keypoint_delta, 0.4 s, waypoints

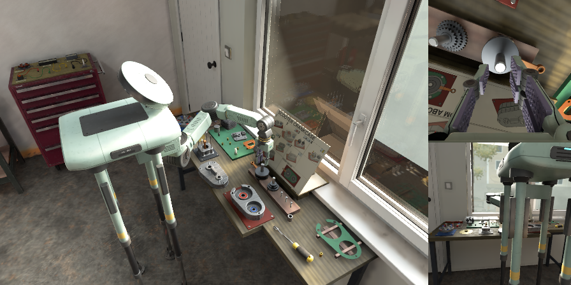R 222 1078 1251, 0 100 0, -72 0 70, 32. Base. Camera 1209, -3 60 80, 100 4 0

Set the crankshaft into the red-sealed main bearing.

R500544500496500503503500497 B500500500
